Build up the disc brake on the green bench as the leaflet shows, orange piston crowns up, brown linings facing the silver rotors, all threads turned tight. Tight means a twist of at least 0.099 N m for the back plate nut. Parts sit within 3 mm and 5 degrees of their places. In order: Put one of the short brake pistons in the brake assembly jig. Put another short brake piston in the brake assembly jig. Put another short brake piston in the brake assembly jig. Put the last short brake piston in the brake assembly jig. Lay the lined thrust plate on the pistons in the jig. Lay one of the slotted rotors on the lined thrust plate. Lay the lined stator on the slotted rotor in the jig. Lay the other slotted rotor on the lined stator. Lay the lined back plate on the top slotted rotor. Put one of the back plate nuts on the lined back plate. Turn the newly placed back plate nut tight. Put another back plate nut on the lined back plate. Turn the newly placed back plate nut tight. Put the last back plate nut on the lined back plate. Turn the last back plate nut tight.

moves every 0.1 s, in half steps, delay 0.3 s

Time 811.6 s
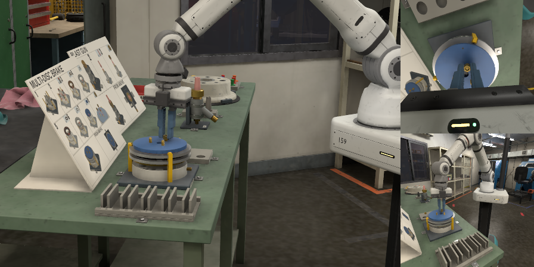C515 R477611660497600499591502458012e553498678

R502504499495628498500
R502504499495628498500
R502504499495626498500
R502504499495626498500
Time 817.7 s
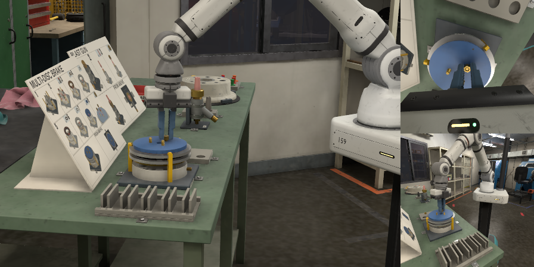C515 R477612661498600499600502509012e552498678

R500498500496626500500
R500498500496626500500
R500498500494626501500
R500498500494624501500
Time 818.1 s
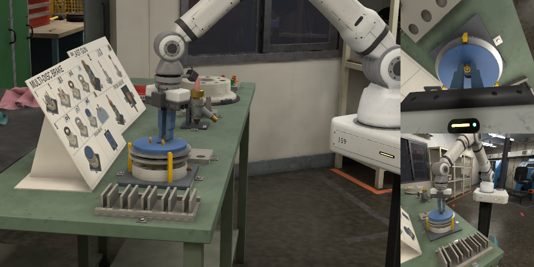C515 R477612661497600500571501429012e552498677

R500498500495624498500
R500498500495626498500
R500498500495626498500
R500498500494626501500
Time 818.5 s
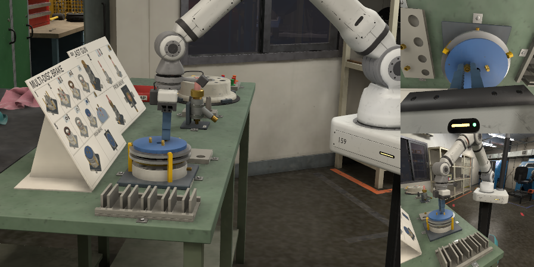C515 R477612660497600499490499400012e553498677

R500498500494624501500
R500498500494624501500
R500498500495626498500
R500498500496626500500
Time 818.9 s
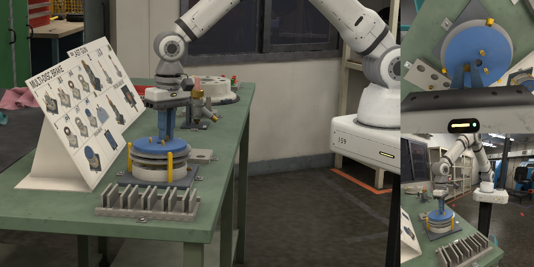C515 R477612660497600500417498445012e552498677

R500498500496626500500
R500498500496624500500
R500498500496618500500
R500498500496606500510
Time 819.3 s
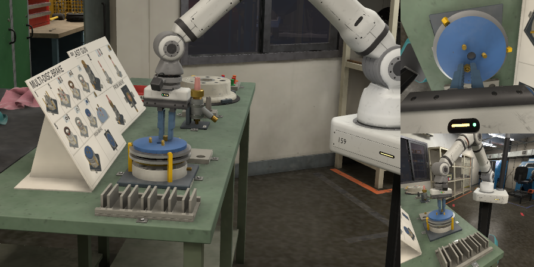C515 R477612660498600500404498529012e552499677

R500498500498568501508
R500498500498528501500
hold
hold
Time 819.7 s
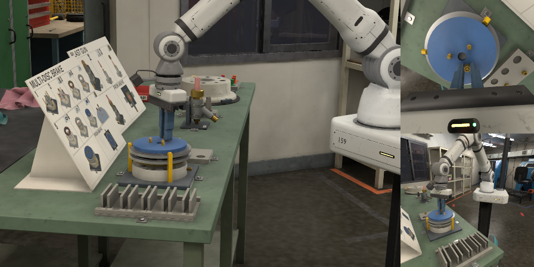C515 R477612660497600499453500588016e552499678

hold
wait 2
R500500500503452501500
R500500500504402500500
R500500500504376500500
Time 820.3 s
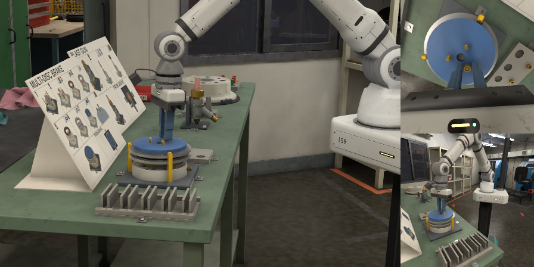C515 R477612660497600499457500590020e552498678

R500500500503376501500
R500500500503376501500
R502498499505374502500
R502498499505374502500
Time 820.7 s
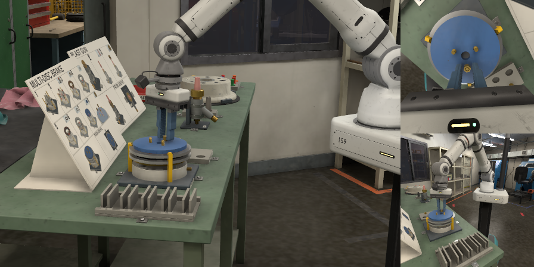C515 R477612660497600499417498555020e552499677

R501500502505374502500
R501500502504376500500
R501500502504376500500
R500500500504376500500
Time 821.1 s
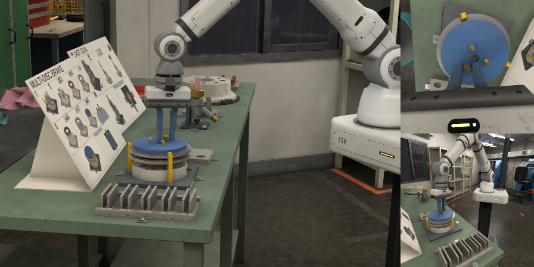C515 R477612660497600499404497471020e553498677

R500500500503374501500
R500498500503374501500
R501498502505374502500
R501500502505376502500
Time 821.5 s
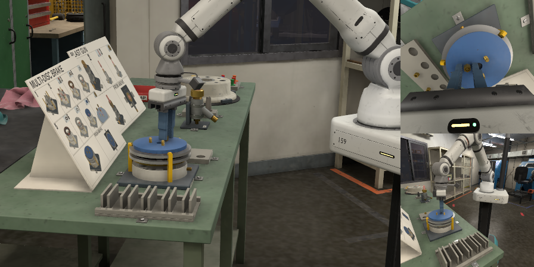C515 R477612660497600499461498408020e552498678

R500500500505376502500
R500500500504376500500
R500498500504374500500
R500500500505374502500
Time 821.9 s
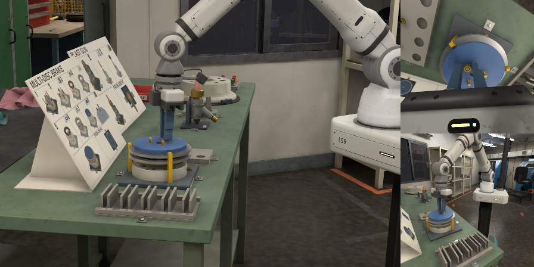C515 R477612661497600499547500412020e553498678

R500500500504374503500
R500500500503376501500
R500498500504376500500
R500500500505382502500
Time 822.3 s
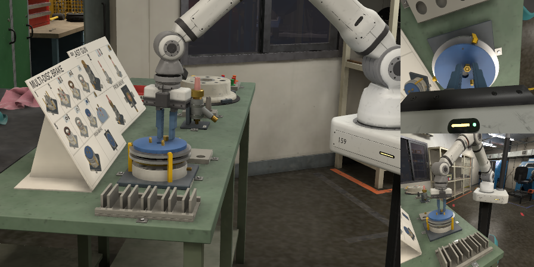C515 R477612661497600499598502480020e552498678

R500500500504394503480
R500500500503432501500
R501498502500472500500
hold
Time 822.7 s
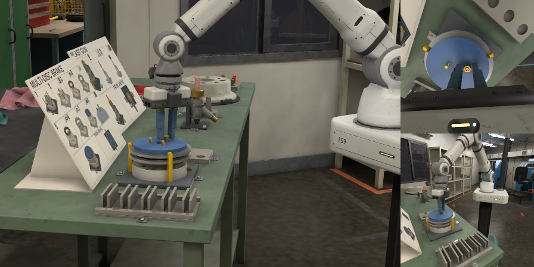C515 R477612660497600499579502561020e552498678

hold
hold
R500500500498550501500
R500500500497598499500
